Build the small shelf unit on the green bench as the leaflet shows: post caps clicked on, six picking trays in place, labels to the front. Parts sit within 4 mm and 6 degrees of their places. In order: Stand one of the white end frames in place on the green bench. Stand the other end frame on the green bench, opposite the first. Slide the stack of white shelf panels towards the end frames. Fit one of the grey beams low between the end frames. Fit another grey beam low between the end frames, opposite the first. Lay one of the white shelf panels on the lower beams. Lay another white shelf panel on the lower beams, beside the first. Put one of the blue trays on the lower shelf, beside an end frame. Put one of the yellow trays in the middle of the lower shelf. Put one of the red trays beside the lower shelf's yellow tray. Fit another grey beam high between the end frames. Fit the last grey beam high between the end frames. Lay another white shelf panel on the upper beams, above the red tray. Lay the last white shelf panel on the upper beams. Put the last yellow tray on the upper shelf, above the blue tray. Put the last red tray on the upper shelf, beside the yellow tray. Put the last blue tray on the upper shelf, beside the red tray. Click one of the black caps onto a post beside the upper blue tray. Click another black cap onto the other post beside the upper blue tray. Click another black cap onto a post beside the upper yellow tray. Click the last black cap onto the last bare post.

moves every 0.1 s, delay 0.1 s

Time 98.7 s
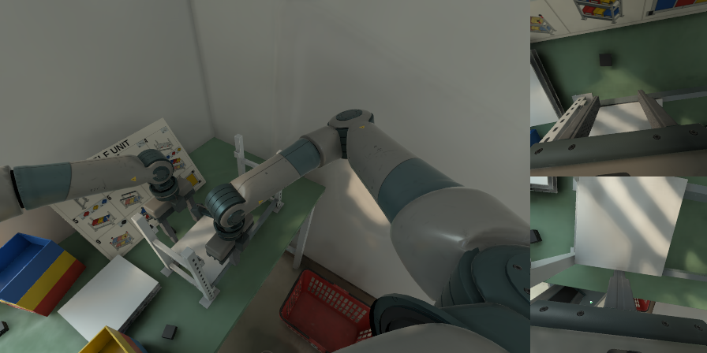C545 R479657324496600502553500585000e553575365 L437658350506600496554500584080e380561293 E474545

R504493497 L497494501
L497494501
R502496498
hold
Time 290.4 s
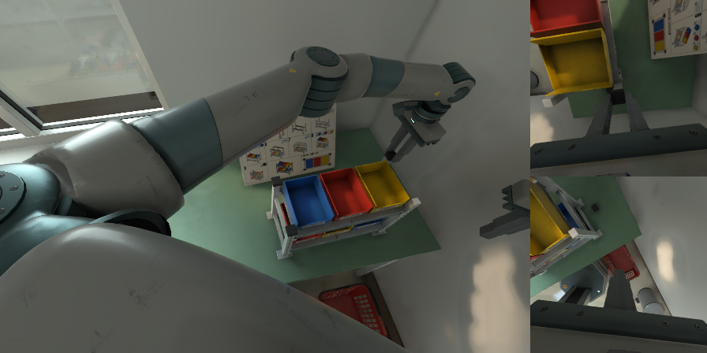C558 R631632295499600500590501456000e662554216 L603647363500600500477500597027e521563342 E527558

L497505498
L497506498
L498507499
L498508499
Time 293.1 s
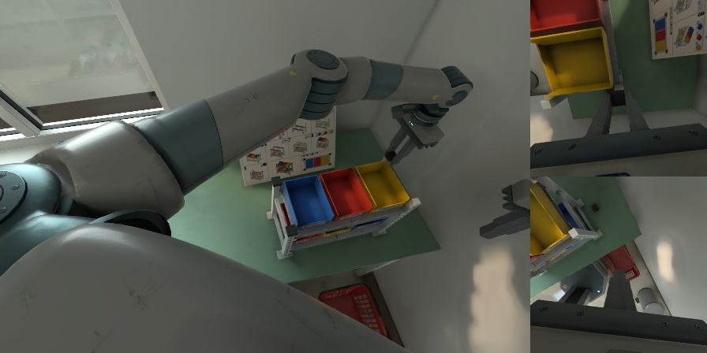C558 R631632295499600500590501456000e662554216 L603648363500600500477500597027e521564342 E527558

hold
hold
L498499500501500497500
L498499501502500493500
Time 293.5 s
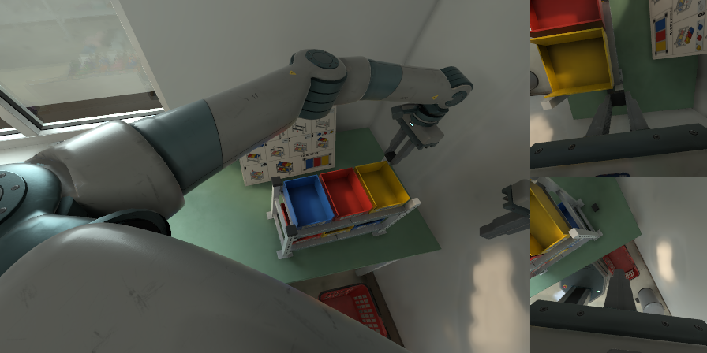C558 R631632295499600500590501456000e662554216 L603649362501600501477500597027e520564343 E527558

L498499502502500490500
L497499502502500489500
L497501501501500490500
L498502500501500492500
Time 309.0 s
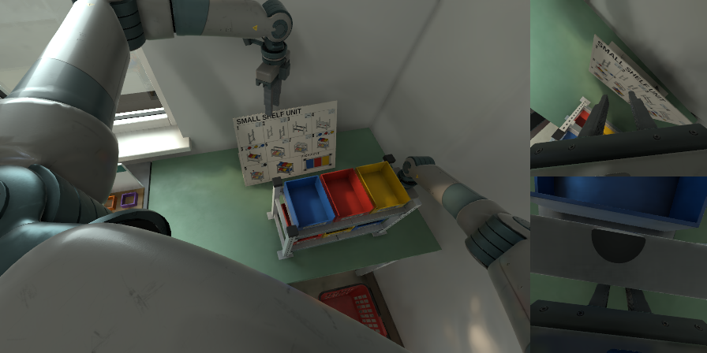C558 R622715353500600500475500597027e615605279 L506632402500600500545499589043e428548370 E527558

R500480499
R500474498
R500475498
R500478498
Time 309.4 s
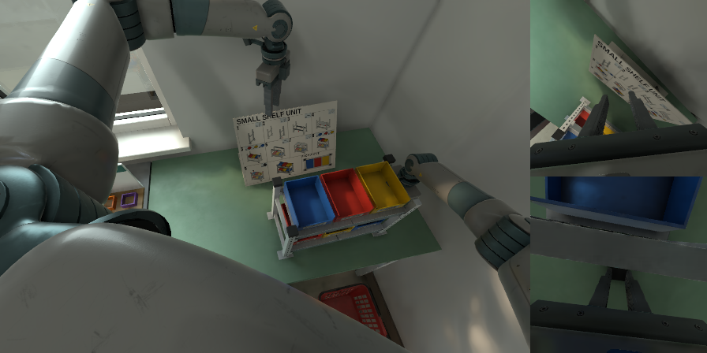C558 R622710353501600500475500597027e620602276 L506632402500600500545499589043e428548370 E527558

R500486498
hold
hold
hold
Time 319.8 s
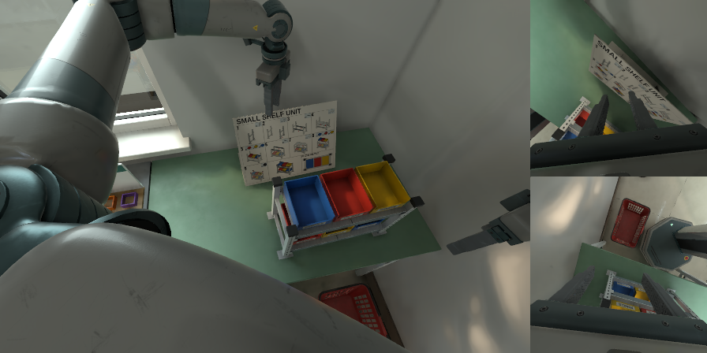C558 R620630289499600501411500455100e662558214 L506632402500600500545499589043e428548370 E527558

R503495482500474500500
R503495482500474500500
R502494482499475500503
R502494482499475500500
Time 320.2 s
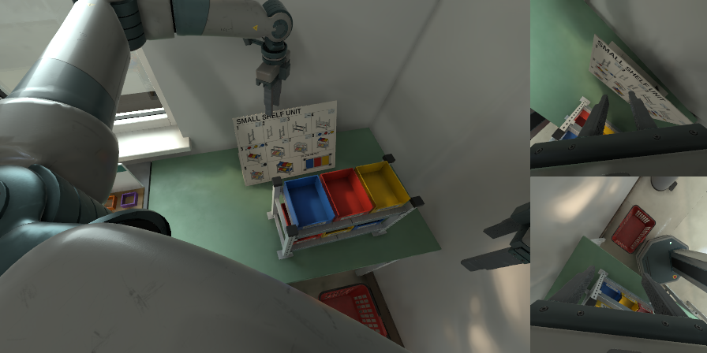C558 R621629283499600501428500431102e662556208 L506632402500600501545499589043e428548370 E527558

R502494482500475500500
R502495482500476500500
R502495484500478500500
R501496488500485500500
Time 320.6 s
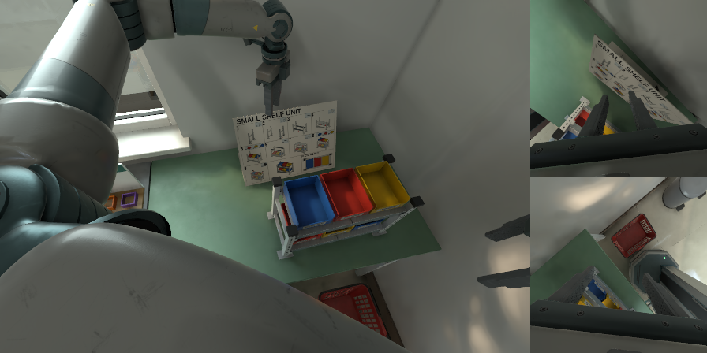C558 R622627278499600500449500414103e662555202 L506632402500600501545499589043e428548370 E527558

hold
hold
hold
hold
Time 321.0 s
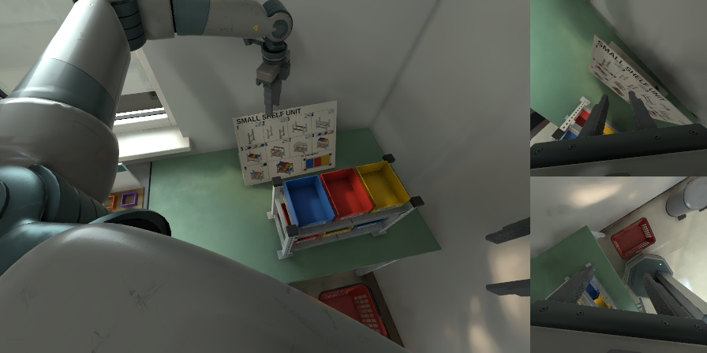C558 R622627276499600500455500411103e662555201 L506632402500600501545499589043e428548370 E527558

hold
R496501502499493498493
R493503506499486497485
R490504509499480497500e501502526
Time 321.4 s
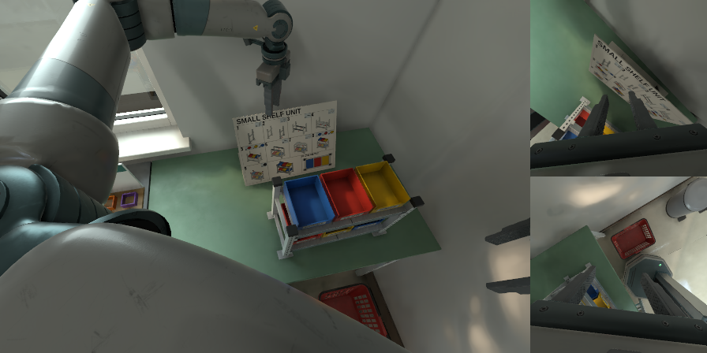C558 R622627277500600500460500408088e662555203 L506632402500600501545499589043e428548371 E527558

R488505511499477497492
R488505512499476496500
R487505512500475496492
R487505511500475496500
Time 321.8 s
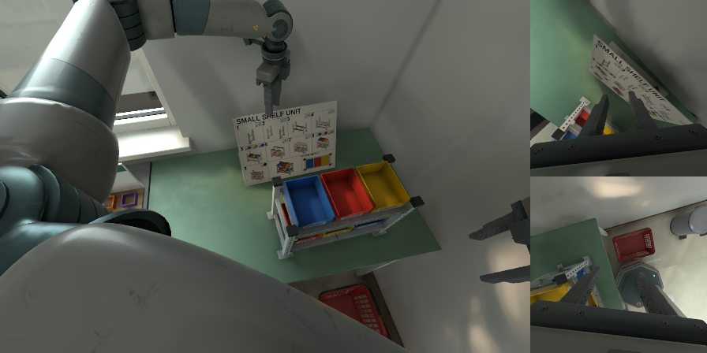C558 R618629281504600499486500401072e662556211 L506632402500600501545499589043e428548370 E527558

R488505511500475496492
R488505512500476496500
R488505512501476496492
R487505512501475496500
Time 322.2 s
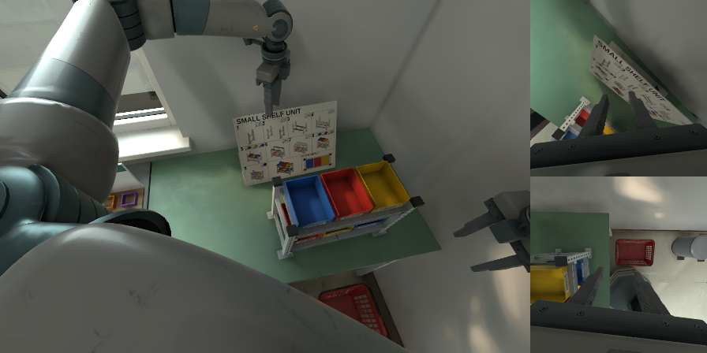C558 R614631285509600501513500401056e662558219 L506632402500600501545499589043e428548370 E527558

R487505512501475496492
R487504513501475496500e497503523
R487504513502475496492e497501521
R487504513502475497500
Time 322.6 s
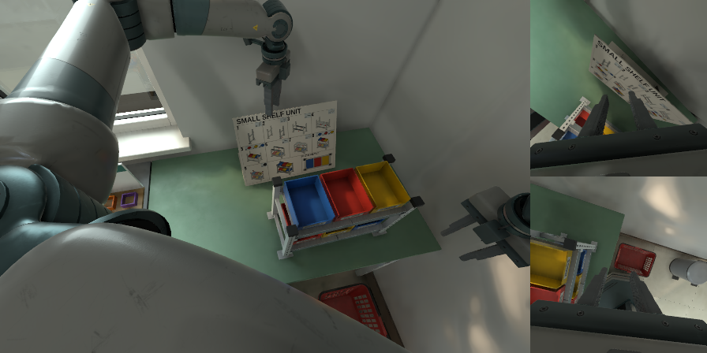C558 R611633289512599505540500408040e661559225 L506632402500600501545499589043e428548370 E527558

R487505513502475497492
R487505513502475497500
R487505513503475497492
R486505513503475497500
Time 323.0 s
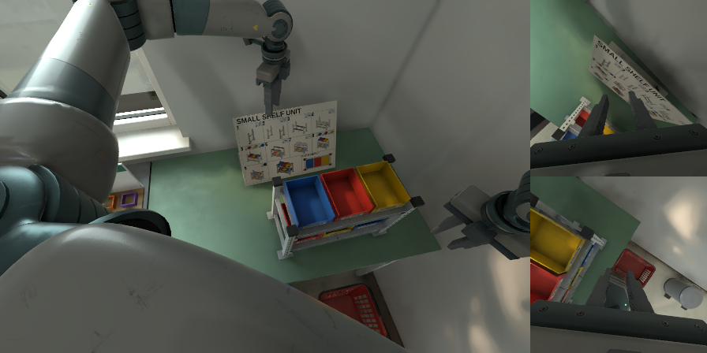C558 R607634294513598511564500423024e660560230 L506632402500600501545499589043e428548370 E527558

R486505513503476497492
R486505513503476497500
R486505513504475498493
R485505513504475498500
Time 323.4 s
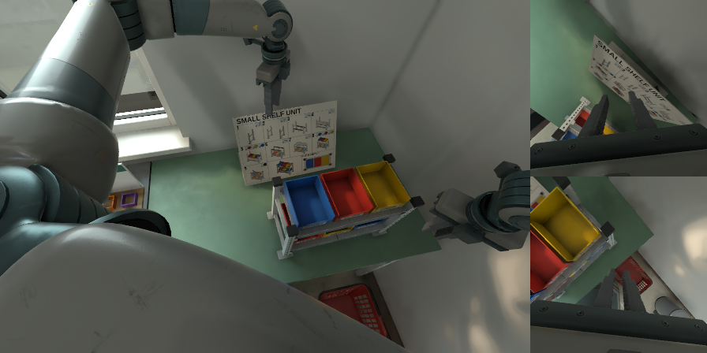C558 R602636298512598518583500444009e660562233 L506632402500600501545499589043e428548370 E527558

R486505513504475498491
R485505513504475498500
R485505513504475499500e498499506
R485505513504475499500
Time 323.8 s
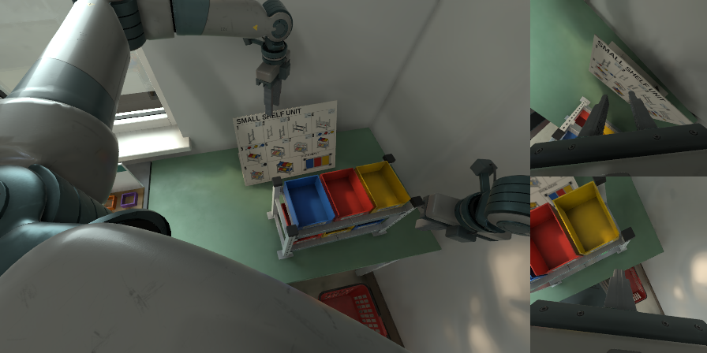C558 R598638303508597525595500469000e659563235 L506632402500600501545499589043e428548370 E527558

R485504513504475500500
R485505513504475500500
R485505512504475500500
R485506511505476500500
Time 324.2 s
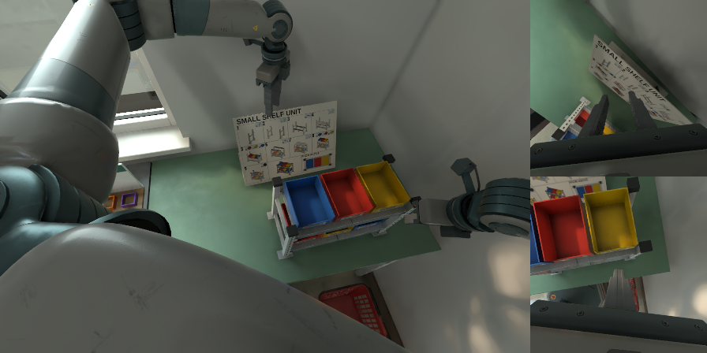C558 R593640307501595530600500497000e659563236 L506632402500600501545499589043e428548370 E527558

R486508510505476500500
R488513508504481500500
R490520507502486500500
R493536504501492500500
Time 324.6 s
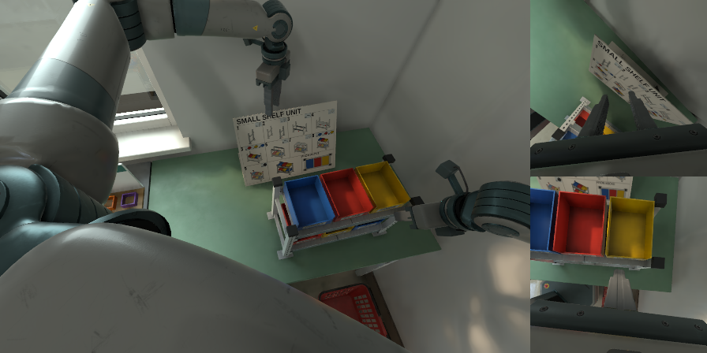C558 R589645311494594533598500520000e659565236 L506632402500600501545499589043e428548370 E527558

R496551502
R498564500
R499569499e490538502
R500572498e488538503
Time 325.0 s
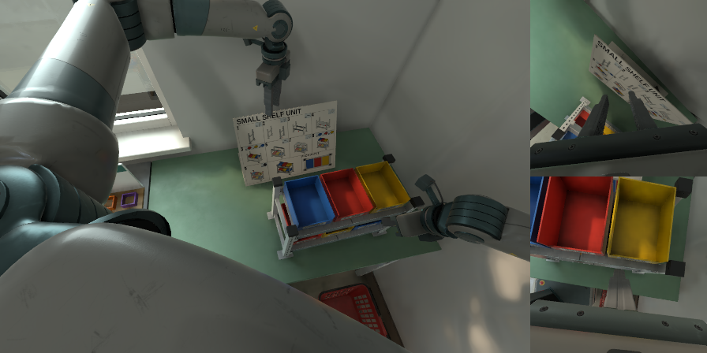C558 R588663311492594533597500523000e656575237 L506632402500600501545499589043e428548370 E527558

R500572498e487537503
R499568499e486537503
R499562499e486534503
R499550500501500500500e488527504
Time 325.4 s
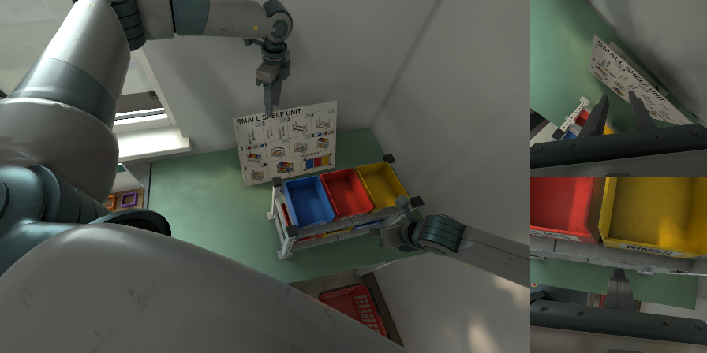C558 R588685312492594533597500523000e652587238 L506632402500600501545499589043e428548370 E527558

R500538500
R499529500
R499524500
R499522500
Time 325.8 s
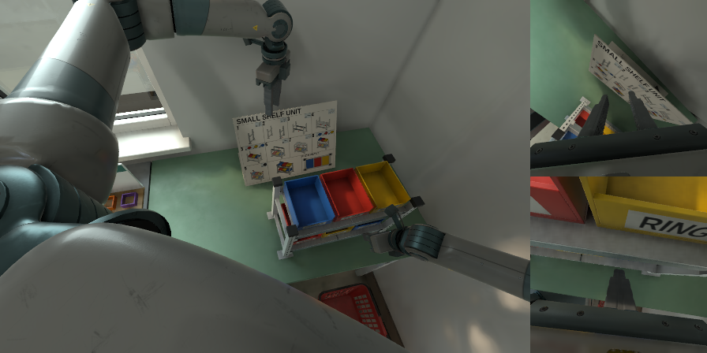C558 R588697312492594534597500523000e649593239 L506632402500600501545499589043e428548370 E527558

R499519501
R499513500
hold
hold
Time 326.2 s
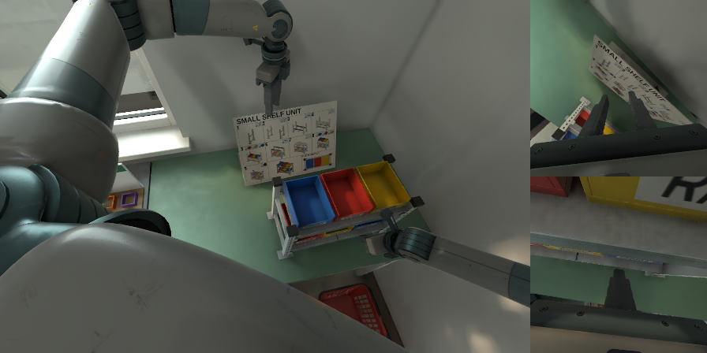C558 R588702312492594534597500523000e647596239 L506632402500600501545499589043e428548370 E527558

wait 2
R500499500
R500499501
R500499502
R499499502
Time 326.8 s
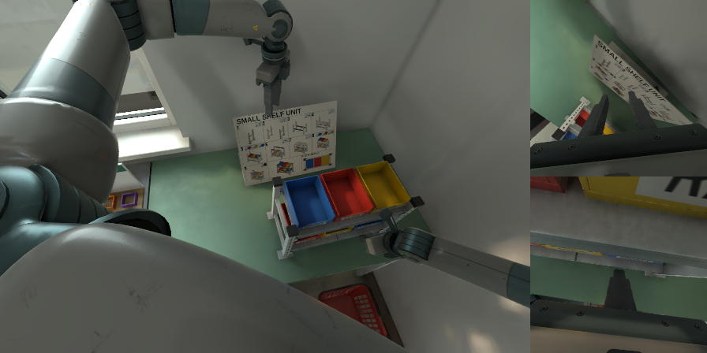C558 R588702313492594534597500523000e647596240 L506632402500600501545499589043e428548370 E527558

R499498502
R499498502
hold
hold
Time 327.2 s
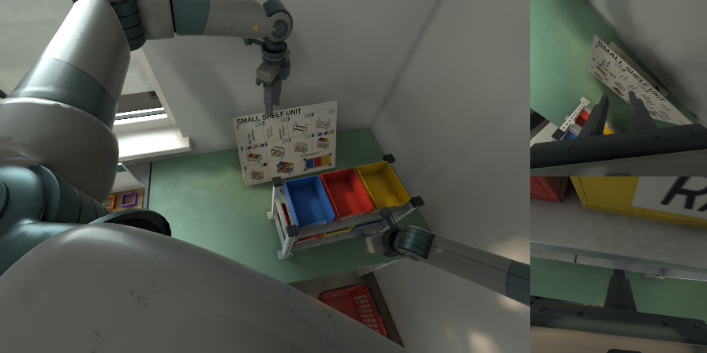C558 R588702313492594534597500523000e647596240 L506632402500600501545499589043e428548370 E527558

hold
R501499493
R503497485500500500510
R506490478500500500508
R508478476500500500517
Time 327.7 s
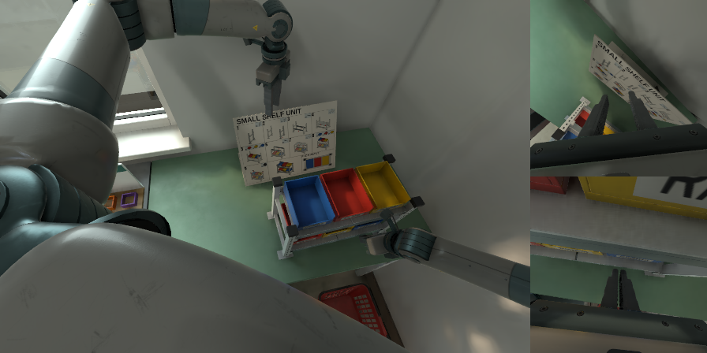C558 R589701310492594534597500523006e648595237 L506632402500600500545499589043e428548370 E527558

R510460477
R512444478500500500536
R514434478
R516430479500500500525
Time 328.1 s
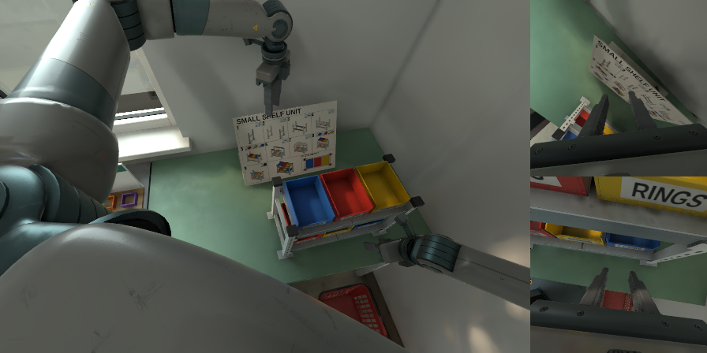C558 R593686303492594534597499523043e654585229 L506632402500600500545499589043e428548370 E527558

R517429478
R519429478500500500523
R519430478e514452465
R518432479500500500510
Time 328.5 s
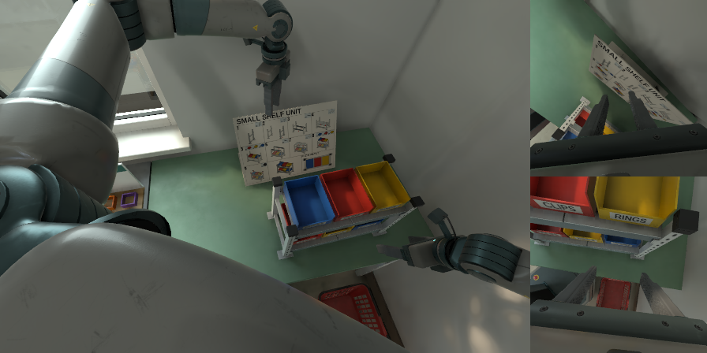C558 R599663297493594534597499523092e660571217 L506632402500600500545499589043e428548370 E527558

R515444483
R511457487
R506475492
hold
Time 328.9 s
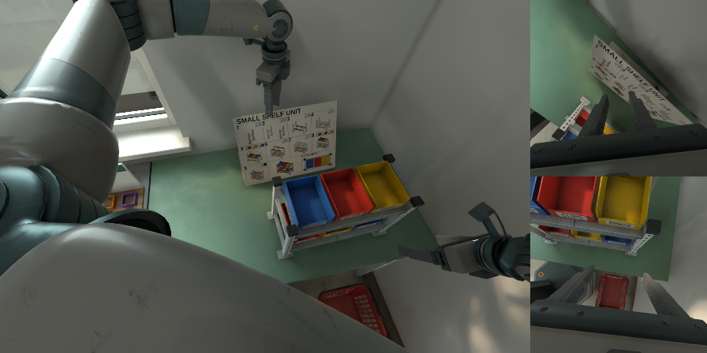C558 R603648292493594534597499523103e662561208 L506632402500600501545499589043e428548371 E527558

R500495498
hold
hold
R499499499
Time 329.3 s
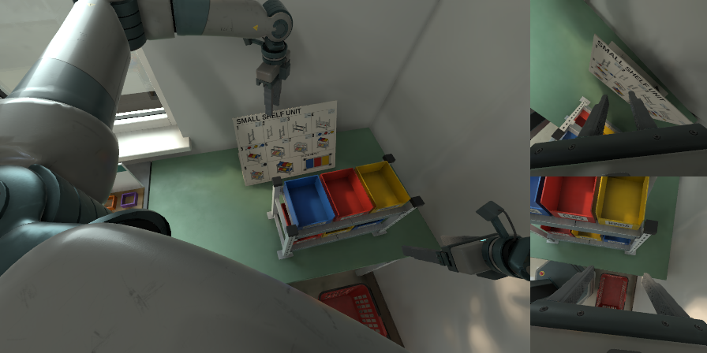C558 R603647292493594534597499523103e662560207 L506632402500600500545499589043e428548370 E527558

hold
hold
hold
hold
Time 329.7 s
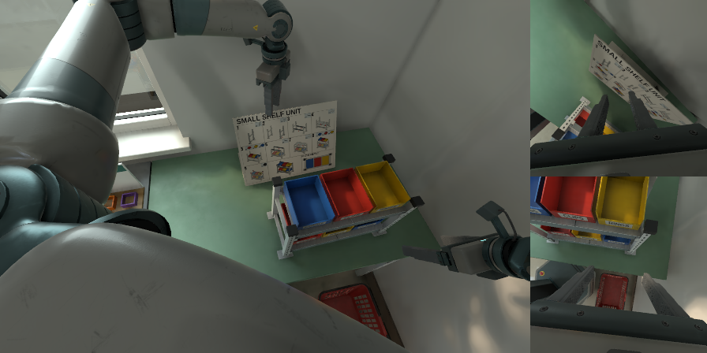C558 R603647292493594534597499523103e662560207 L506632402500600501545499589043e428548370 E527558

hold
hold
hold
hold
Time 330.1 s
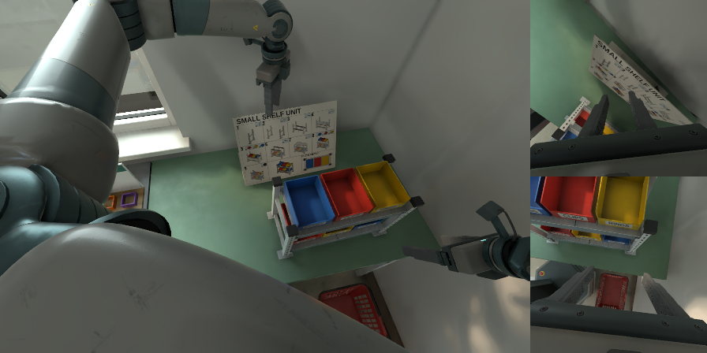C558 R603647292493594534597499523103e662560207 L506632402500600501545499589043e428548370 E527558

done
